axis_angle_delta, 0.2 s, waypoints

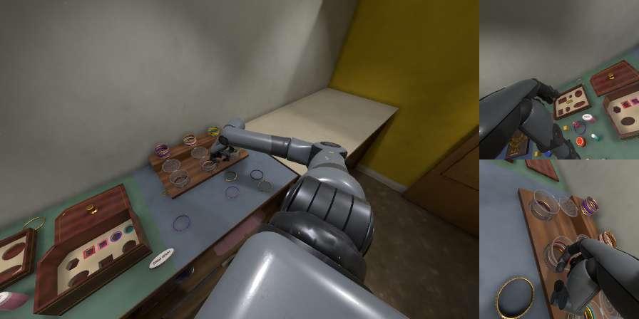R 516 -488 70, -10 -16 -98, 91 39 -16, 4, tips 17 31 107, 25 61 109, 6 44 75, -13 40 66. L 537 274 383, 0 0 -100, -100 0 0, 96, tips 17 13 122, 29 -106 123, 6 -107 125, -18 -107 121. Base. Head -54 43. Camera 99 -67 630, 43 -59 -68, -81 -59 0

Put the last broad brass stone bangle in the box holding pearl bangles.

right position: -4.0 -0.7 -2.3; rotation: 0.88 -0.48 -0.03 5.8; thumb: 0.0 0.0 0.0; index: 0.0 0.0 0.0; middle: 0.0 0.0 0.0; ring: 0.0 0.0 0.0
left position: 0.0 0.0 0.0; rotation: 0.73 -0.57 -0.37 0.1
base: 0.0 0.0 0.0
